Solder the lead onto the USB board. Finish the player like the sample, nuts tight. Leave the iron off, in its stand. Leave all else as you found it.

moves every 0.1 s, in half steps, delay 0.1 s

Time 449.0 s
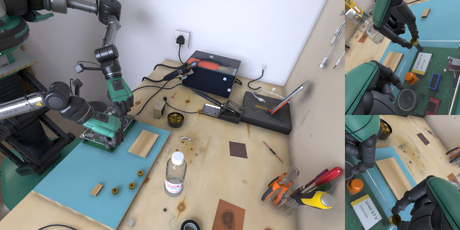C540 R461627357500600500599500515000t506536624i524553626m507544573r490541565l479539559e357591328 L459627389500600500448500586033t514487624i514421625m506457574r490460566l478461560e434564494

Rt509501499i496497498 Lt500497500
Rt510502499i496497498
Ri496497498
Rt510503499i498497499 Lt501497501i501499500
Rt507496501i498504501l500500501 Lt501496501
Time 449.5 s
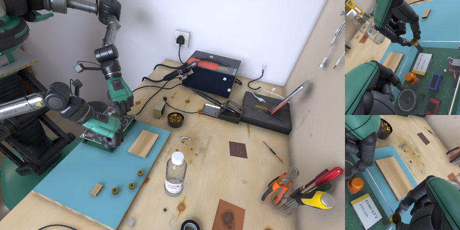C540 R461627357500600500599500516000t509534623i517554625m507544574r490541566l479539559e357591328 L459627390501600500448501586033t514487624i514421626m506457574r490460566l478461560e434564494

Rt507493501i499507501
Rt506493501i499508501
Rt502496500i501505500 L501512502
Rt495500500i506502500 Li500500499
Rt489505500i511497500
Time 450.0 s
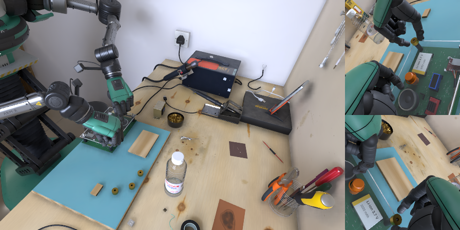C540 R461627358500600500599500516013t513524624i517561626m507544574r490541566l479539560e357591328 L459627390500600500448500586032t515486625i515420626m506457574r490460566l478461560e434564494

Rt488508500i511494500
Rt494508500i507493500 Lt500497499
Rt500508500i500493500
Rt505508499i495490498
Rt507507499i494490497
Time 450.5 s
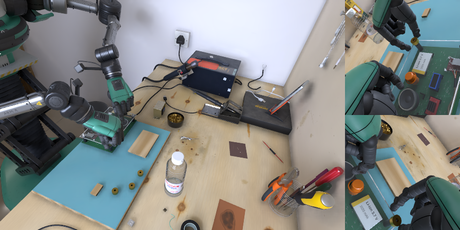C540 R461627357500600500599500515001t502534625i529556627m507544574r490541566l479539560e357591328 L459627390500600501448500586032t515486624i515420625m506457574r490460566l478461560e434564494

Rt507504500i495492498 Li499500501
Rt506502500i496494498
Rt507501500i497498499
Rt508501499i497498498
Rt509501499i496498498
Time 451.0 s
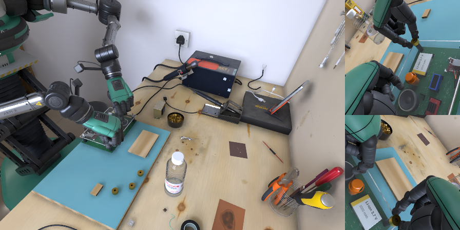C540 R461627357500600500599500516000t505536624i523552626m507544574r490541566l479539560e357591328 L459627390501600500448500586031t515485624i515421626m506457574r490460566l478461560e434564494

Rt510501499i496498498
Rt510501500i496498499
Lt501499501
Rt509502500 Li501499500
Rt507500500i499501500
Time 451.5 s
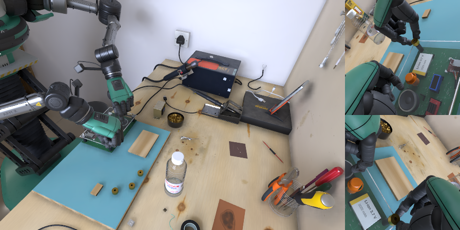C540 R461627357500600500599500516000t509535623i517552625m507544574r490541566l479539560e357591328 L459627390501600500448500586031t515485624i515421626m506457574r490460566l478461560e434564494

Rt507494501i499507501 Lt501499500
Rt506491501i498510501
Ri499509501
hold
Rt503499500 Lt501500500
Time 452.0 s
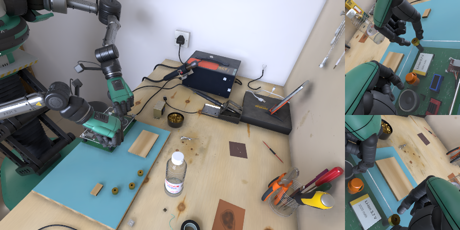C540 R461627357500600500599500516013t513525624i515561626m507544574r490541566l479539560e357591328 L459627390501600500448500586031t515485624i516420626m506457574r490460566l478461560e434564494

Li499500499
Rt500501500
Rt501503500i500502500
Rt502505500i500503500r500499500
Lt500501501i500500501
R500500500t502503500i499503500
R496498501t502503500 Lt500501500
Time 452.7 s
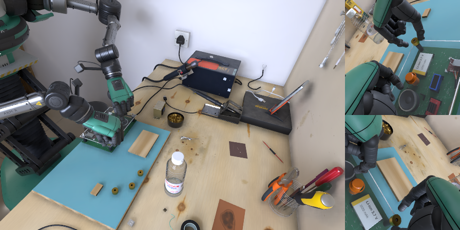C540 R461627358500600500599500516015t513525625i515565626m507544574r490540566l479539560e357591328 L459627390500600500448500586031t515485625i515420625m506457574r490460566l478461560e434564494

R493498504t503503500 L499512502
R491498505t503503499i500501500 Lt501502500
R492498502498492501500m500499500 Li501501500
R496498499498478501500t500500499
R500498500500466500500t499499500
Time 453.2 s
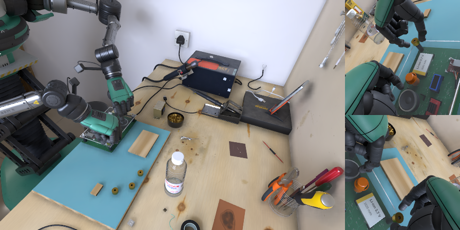C540 R459626358500600499598500522012t516528624i515567626m507544574r490540566l479539560e356591327 L459627390501600500448500586031t515485624i515420626m506457574r490460566l478461560e434564494

R502500499500462500500t499498501
R502500499500460500500 Lt500502500
R502500499500460500500
R500500500502460499500
R501500502502460499500
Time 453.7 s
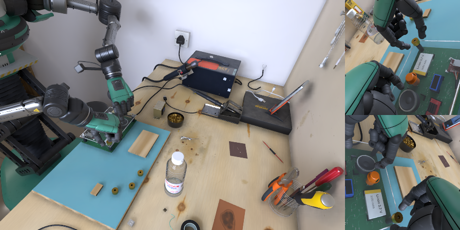C540 R459626358501600500584500554014t515526625i515567626m507543574r490540566l479539560e358588327 L459627390501600500448500586032t515486624i515421626m506457574r490460566l478461560e434564494

R501498502501460502500 Li500501499
R501500502501462502500
R500500500500468500500
R500500500500482500500 Li499499501
Li500499501
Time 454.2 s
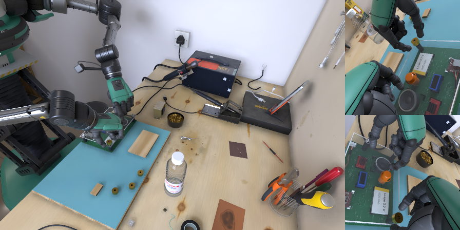C540 R459626359500600500565500576014t515526625i515567626m507543574r490540566l479539560e363586329 L459627390500600500448500586031t515485624i515421625m506457574r490460566l478461560e434564494

Lt500502501
Li500499500
L499514502
hold
L499516502
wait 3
Rt499507500i500494500 Lt501502500
hold
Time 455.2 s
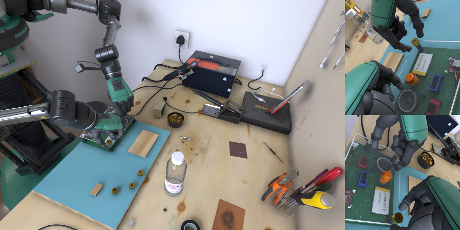C540 R459626359500600500566500576012t515527625i515566626m507543574r490540566l479539560e363586329 L459627389500600500448500586032t515486625i515421625m506457574r490460566l478461560e435564494

Rt500507500i501494500
Rt501501500i501494500 L499516504
Ri501494500
Rt500507498i500495498
Rt501519494i502486494m500500498r500500498l500500498
Rt503529489i504477489m500500497r500500497l501500497
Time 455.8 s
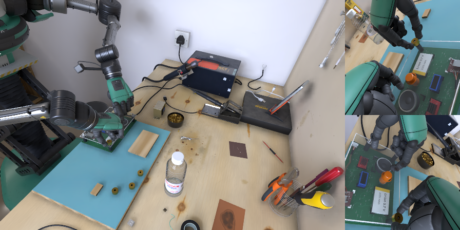C540 R459626359500600500566500576006t515530625i516559626m507543574r490540566l479539560e363586329 L459627389500600500448500586032t515486624i515421625m506457574r490460566l478461560e434564494

Rt504531487i505474487m500500497r500500497
Rm500500497r500500497l501501497
Rm500500497r500500497
Rm500500497r500500497l500500498
Rm500500497r500500497l500500498
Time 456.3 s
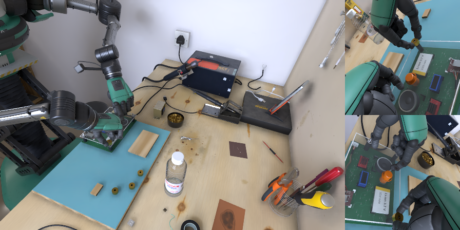C540 R459626358500600500566500576003t514533624i517558625m507544569r490540561l479540555e363586328 L459627389500600500448500586032t515486624i515421625m506457574r490460566l478461560e434564494

R502500499500506500500e496496493
R502500499500516500500t506529488m500500497r500501497l500501498
R502500499500526500500
R502500499500528500500
R502500499500530500500m500501498r499501498l500501499
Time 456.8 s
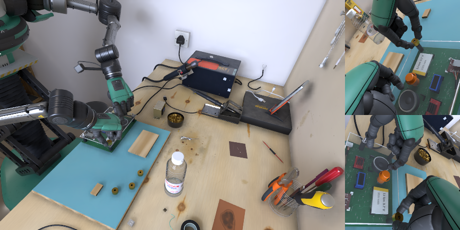C540 R459626358500600500574500567003t514533625i517558625m507544565r490541558l479541552e360587327 L459627389500600500448500586032t515486624i515421625m506457574r490460566l478461560e434564494

R502500499500530500500
R502500499500530500500
R502500499500530500500
R502500499500530500500t505530487r500501499
R502500499500530500500
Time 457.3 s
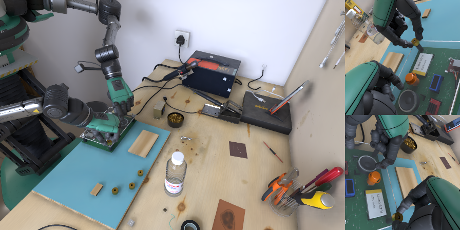C540 R459626358500600500589500545003t515533625i517558625m507545563r490542556l478542551e357588326 L459627389500600500448500586032t515486624i515421625m506457574r490460566l478461560e434564494

R502500499498528501500 Lt501501501
R502500499498528501500
R502500499500530500500
R502502499500530500500 L499518502
R502500499500530500500 Lt501502500
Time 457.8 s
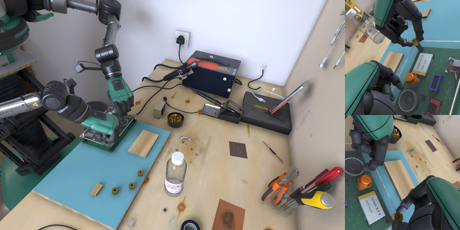C540 R459626358500600500598500521003t515533624i517558625m507545563r490543556l478542551e356590326 L459627390500600500448500586031t515485625i515421625m506457574r490460566l478461560e435564494

R502500499500530500500
R502500499500524500500
hold
R502500499500504500500
hold
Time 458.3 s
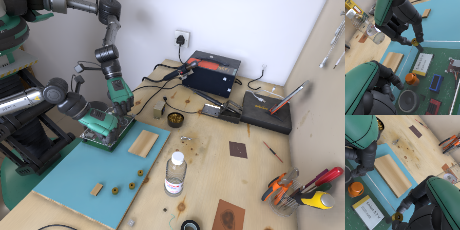C540 R459626358500600500600500502003t515533624i517558625m507545563r490543556l478542551e356592327 L459627389500600500448500586032t515486624i515421625m506457574r490460566l478461560e435564494

hold
Rt501505498i501495498m500500501r500500501l500500501
Rt500496500i501504500m500500502r500499502
Rt498496500i501504500m500500503r500499502l500499502
Rt495498500i505502500m500500503r500499502l501499502
R500502500t490502500i508498500r500500502l501499502
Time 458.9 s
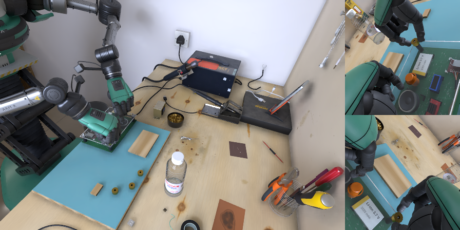C540 R459626358500600500600500502009t513529624i519562625m507545566r490541558l478541553e356592327 L459627389500600500448500586032t515486624i515421625m506457574r490460566l478461560e435564494

Rt489506500i510495500m500500502 Lt502501500
Rt493507500i507494500r500500501l500500501
Rt499507500i501493499r500500501l500500501
Rt505509499i496491498m500500501r500500501
Rt508509499i494490497r500500501l501500501
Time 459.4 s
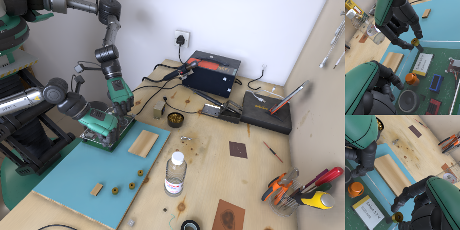C540 R459626358500600500600500502000t504537625i527554625m507545568r490541560l478540555e356592327 L459627389501600500448500586032t515486624i515421625m506457574r490460566l478461560e434564494

Rt509506499i495493498m500500501
Ri496494498 Lt501500501
Rt509505499i496494497l500500501
Rt510506499i496493497m500500501r500500501
Rt510507498i496493497
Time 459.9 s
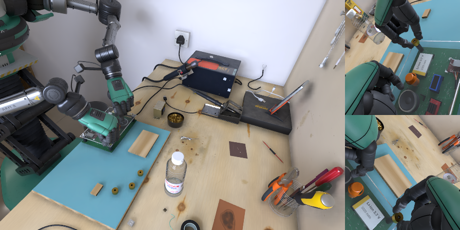C540 R459626358500600500600500502000t507536625i524556626m507545569r490541561l478540556e356592327 L459627389500600500448500586032t515486624i515421625m506457574r490460566l478461560e434564494

Rt510508497i495492496 Lt502500500
Rt510509497
Rt509510497
Ri499490497
Rt504500500i499500500 Li500500501
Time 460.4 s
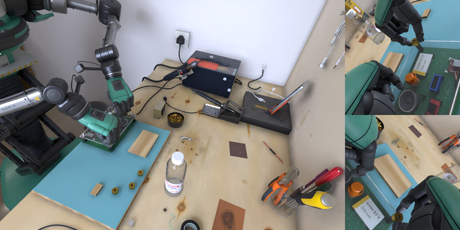C540 R459626358500600500600500502005t514532625i517559626m507545570r490541562l478540556e356592327 L459627389501600500448500586032t515486624i515421625m506457574r490460566l478461560e435564494

Rt503497500i498503500
Rt502497499i499503499
Rt497498499i502502499
Rt491500500i508500500
Rt487504500i511496500 Li500499500
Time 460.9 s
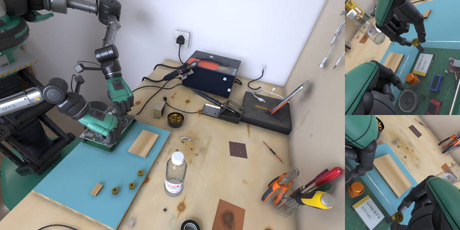C540 R459626358500600500600500502009t513529625i519562625m507545570r490541562l478540556e356592327 L459627389501600500448501586032t515486624i515421626m506457574r490460566l478461560e434565494

Rt489507500i511494500
Rt495508500i505493500 Li500499499
Rt503509500i499492499
Rt508510499i494490497
Rt510506499 Lt501499501
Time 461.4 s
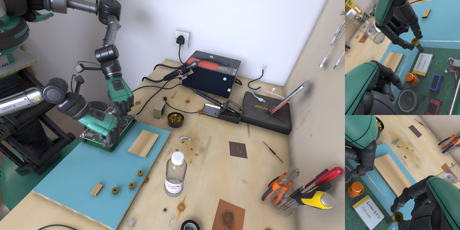C540 R459626358500600500600500502000t504537625i527554625m507545570r490541562l478540556e356592327 L459627389501600500448500586032t515486624i515420625m506457574r490460566l478461560e434564494

hold
Rt509506499i496493498
Rt509506498i495493497
Rt510507498
Rt510508497i495492496
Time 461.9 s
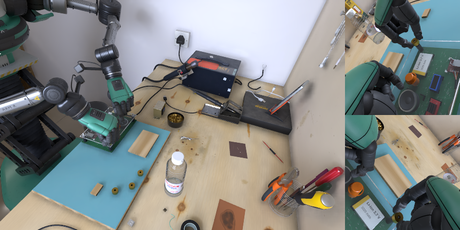C540 R459626358500600500600500502001t507534625i523557626m507545570r490541562l478540556e356592327 L459627389500600501448500586032t515485625i515420625m506457574r490460566l478461560e435564494

Rt511509497i496492496
Ri496491496 L499516504t502500500
R502500499t509511497
Rt505501500i498499500 Li500501500
Rt504499500i499501500 L499516502
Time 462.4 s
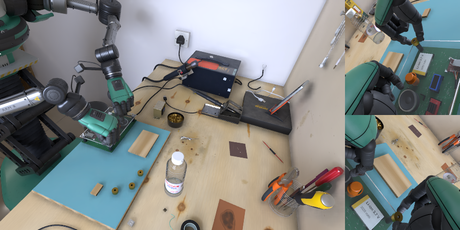C540 R459626358500600500600500502006t515532625i516560626m507545570r490541562l478540556e356592327 L459627390500600501448500586032t515485624i515420625m506457574r490460566l478461560e435564494

Rt503497499i500503499
Rt501498499 Lt501501501
Rt494499500i505501500 Li500500501
Rt488503500i510498500
Rt487506500i512494500 Lt501501500
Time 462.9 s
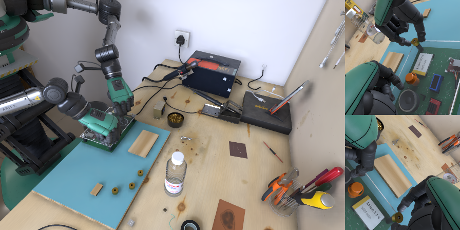C540 R459626358500600500600500502009t510529625i521562625m507545570r490541562l478540556e356592327 L459627389500600500448500586031t515485625i515421626m506457574r490460566l478461560e435564494

Rt492508500i508493500
Rt500508499i501493499
Rt506509499i495491498 Li500499499
Rt509510499i494490497
Rt509506500i496493498
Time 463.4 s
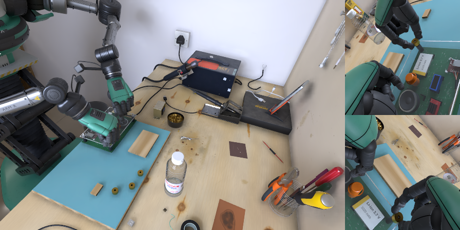C540 R459626358500600500600500502000t504537625i526554625m507545570r490541562l478540556e356592327 L459627390501600500448500586032t515485624i515421625m506457574r490460566l478461560e434564494

Rt509506499
Rt510506498i496494497
Rt510507498i495494497
Rt510507498i495493497 Lt501501500
Rt510509497i495492496
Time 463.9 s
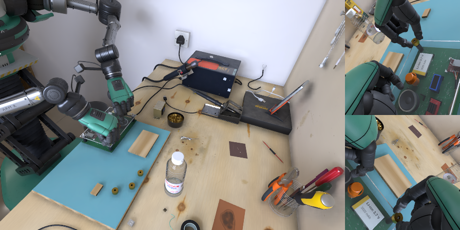C540 R459626358500600500600500502002t509534625i522557626m507545570r490541562l478540556e356592327 L459627390500600501448500586032t515485624i515420625m506457574r490460566l478461560e435564494

Rt510510497i496491496
Li500501501
hold
Rt503500499i499501500
Rt503497499i499504500
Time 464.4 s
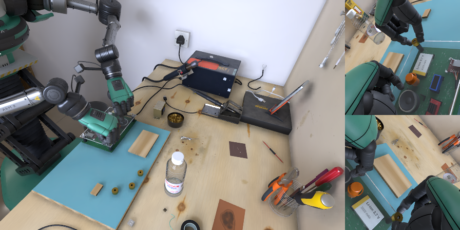C540 R459626358500600500600500502005t515531625i516559626m507545570r490541562l478540556e356592327 L459627389501600500448501586032t515486624i515421626m506457574r490460566l478461560e434564494

Rt502497500i499504500
Rt497498500i503502500
Rt490501500i508499500
Rt487505500i512495500
Rt489507500i510494500 Lt500500501
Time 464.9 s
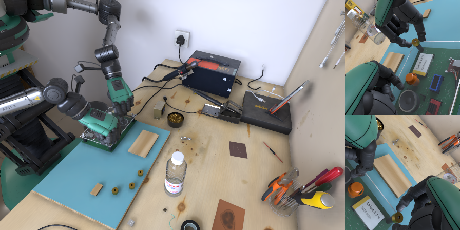C540 R459626358500600500600500502007t508530625i524561626m507545570r490541562l478540556e356592327 L459627389501600500448501586032t515486624i515421626m506457574r490460566l478461560e434565494

Rt497508500i504493499
Rt504509499i497492498
Rt508510499i494490497 L499518502i500500499
Rt509506499i495493498
Rt509506499
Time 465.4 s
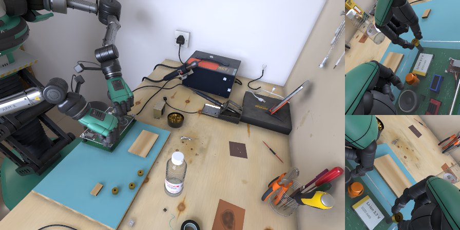C540 R459626358500600500600500502000t505537625i526554625m507545570r490541562l478540556e356592327 L459627389500600500448500586032t515486625i515421625m506457574r490460566l478461560e435564494

Ri496494497 L499518504
Rt510507498
Ri495493497
Rt510508497 Lt501501500
Rt510509497i495492496
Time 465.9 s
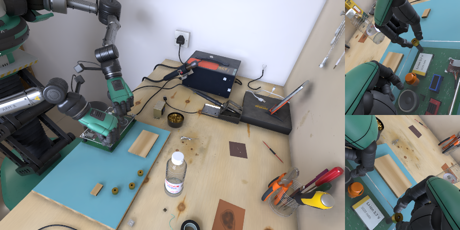C540 R459626358500600500600500502003t509533625i521557626m507545570r490541562l478540556e356592327 L459627389500600501448500586031t515485625i515421625m506457574r490460566l478461560e435564494

Rt510510497
Lt501501500
Rt505501499i499500500
Rt504499499i499503500 Li500500501
Rt503497500i499504500
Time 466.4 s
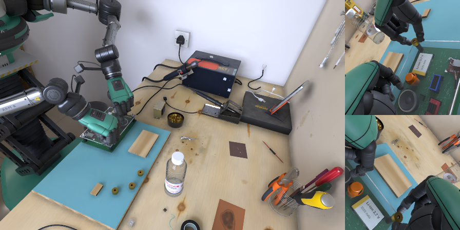C540 R459626358500600500600500502007t516530625i516560626m507545570r490541562l478540556e356592327 L459627389500600500448500586032t515486624i515421625m506457574r490460566l478461560e435564494

Rt499498500i501503500
Rt492500500i506500500
Rt487504500i511496500 Li500499500
Rt488507500i512494500
Rt494507499i507493499
